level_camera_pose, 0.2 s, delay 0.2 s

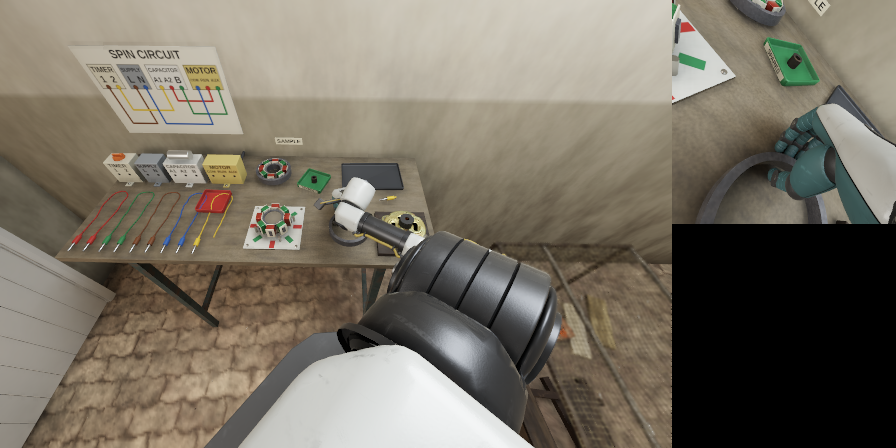R 13 670 562, 0 100 0, -29 0 96, 20, tips 15 30 125, 21 64 125, 4 64 125, -13 65 122, -28 67 109. Base. Head -49 52. Camera 685, 0 79 61, 100 0 0
R503667390500600500471500596020t500500500i500500500m500500500r500500500l500500500 B500500500 E500500

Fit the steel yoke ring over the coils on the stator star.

R503667390500600500471500596005t500507499i500493500m500492500r500491500l500490500
